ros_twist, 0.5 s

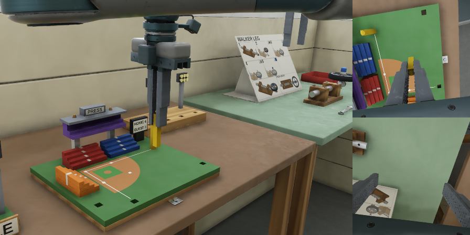R 472 -501 266, 0 0 -100, 0 100 0, 128. L 457 263 140, 1 0 -100, -100 9 -1, 11. Base. Camera -19 803 367, 59 -75 -29, -78 -63 4

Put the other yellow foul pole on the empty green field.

right_twist: {linear: {x: 0.000, y: 0.001, z: 0.001}, angular: {x: 0.00, y: 0.00, z: 0.00}}
right_gripper: {position: 0.128}
left_twist: {linear: {x: -0.092, y: 0.196, z: -0.031}, angular: {x: 0.00, y: 0.00, z: 0.00}}
left_gripper: {position: 0.000}
cmd_vel: {linear: {x: 0.000, y: 0.000}, angular: {z: 0.000}}
